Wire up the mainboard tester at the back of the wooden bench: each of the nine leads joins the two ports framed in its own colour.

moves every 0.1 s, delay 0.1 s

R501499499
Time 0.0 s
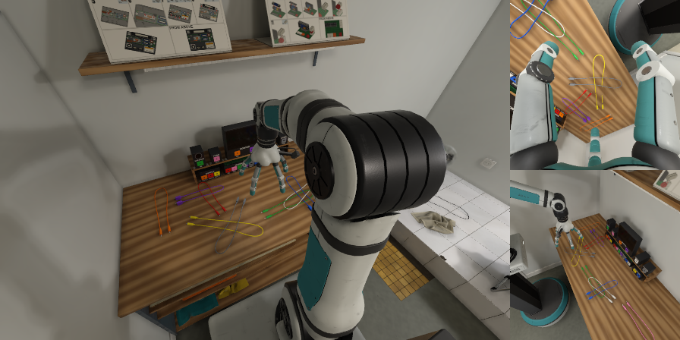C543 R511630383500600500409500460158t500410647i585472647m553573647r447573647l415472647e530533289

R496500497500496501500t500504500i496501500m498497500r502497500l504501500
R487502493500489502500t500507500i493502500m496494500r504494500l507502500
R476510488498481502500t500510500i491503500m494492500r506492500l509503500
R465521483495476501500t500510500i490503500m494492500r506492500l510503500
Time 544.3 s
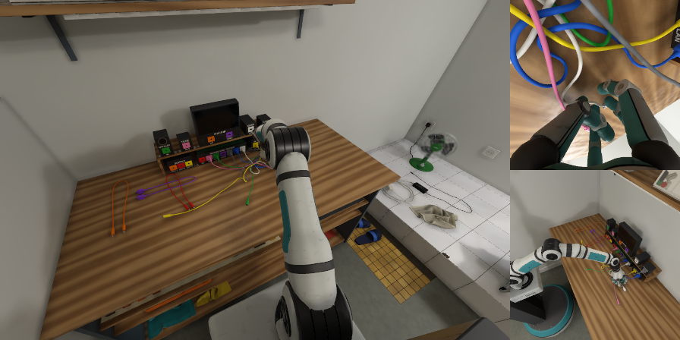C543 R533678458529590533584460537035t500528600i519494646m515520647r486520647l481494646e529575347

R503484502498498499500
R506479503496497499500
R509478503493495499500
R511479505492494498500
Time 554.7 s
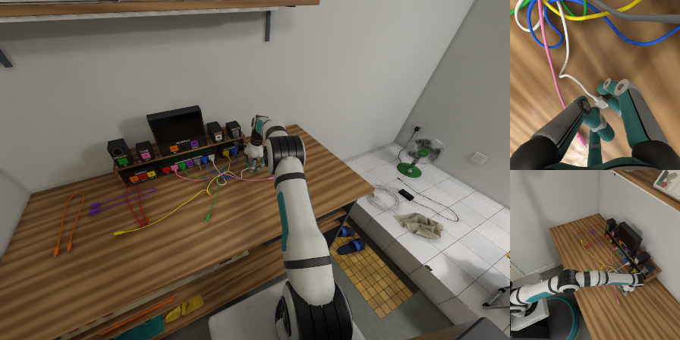C543 R491678443479597490588523542043t500528600i519494646m518524646r482525647l480494647e517585353

R499500499
R498501499
hold
R500500499
hold
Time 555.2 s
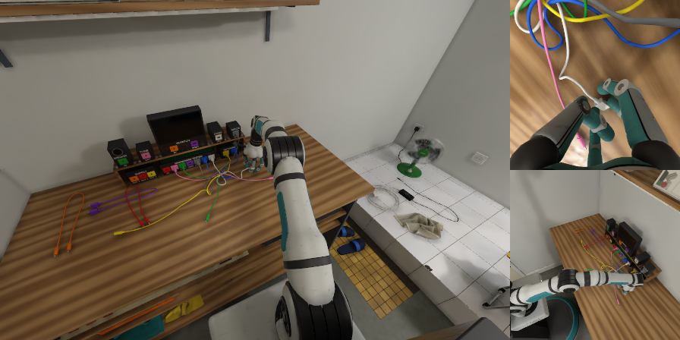C543 R490678443479597490588523542043t500528600i519494646m518524646r482525647l480494647e516586353

hold
hold
Rm493491500r506491500
Rm493491501r507491501
Rm493491501r507490501
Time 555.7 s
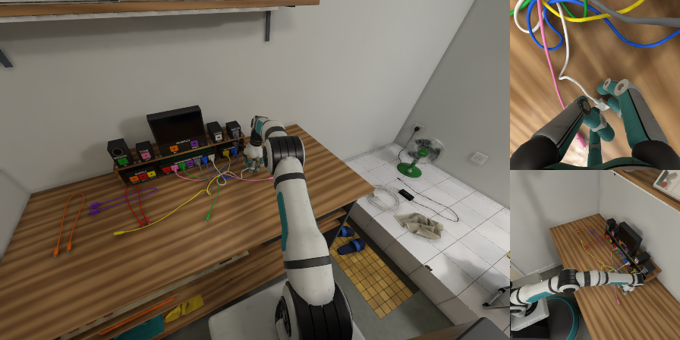C543 R490679443479597490588523542043t500528600i519494646m518524646r482524647l480494647e516585353

Rm492491500r508491500
Rm491492499r510491498
Rm488493498r514491495
Rm485493496r515493495
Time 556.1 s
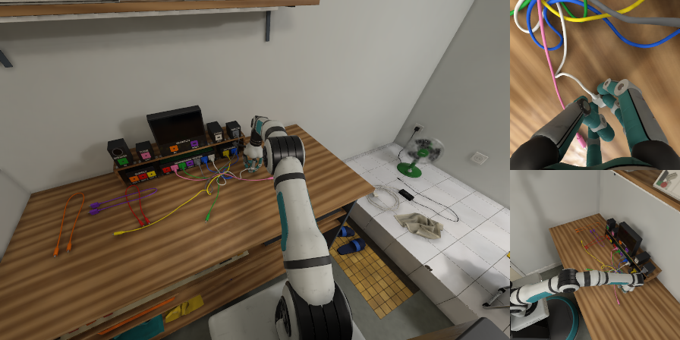C543 R490679443479597490588523542029t500528600i519494646m514514649r486514650l480494647e516585353

Rm484495496r514496496
Rm484496495r513498497
hold
hold
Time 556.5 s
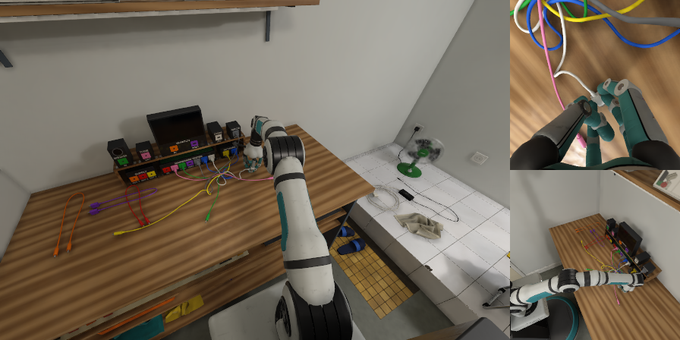C543 R490679443479597490588523542026t500528600i519494646m514511651r486511650l480494647e516585353

hold
Ri496501500m505511500r495511500l504501500
hold
Rm504512500r496512500
